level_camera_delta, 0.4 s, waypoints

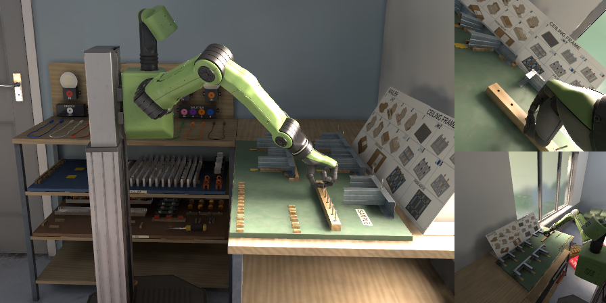R 297 531 1424, 13 99 -5, 98 -12 17, 0, tips 17 38 106, 19 51 108, 6 44 67, -10 41 59. Base. Camera 579, 0 28 96, 100 0 0

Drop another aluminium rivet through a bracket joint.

R514464470500499500500t500502499i500498499m500500500r500500500 B500500500
